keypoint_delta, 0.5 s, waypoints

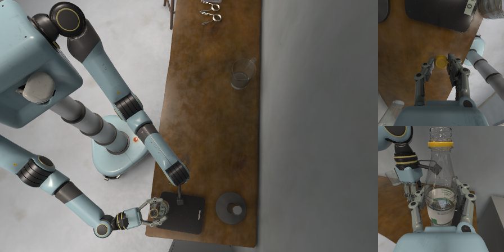R -107 972 -52, 96 0 27, 27 0 -96, 56. L -54 1078 67, -2 100 -1, -100 -2 -4, 30. Camera 1233, -1 96 27, 100 1 0

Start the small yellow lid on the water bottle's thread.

R499502501502499494498499506 L512386457509500498490500499
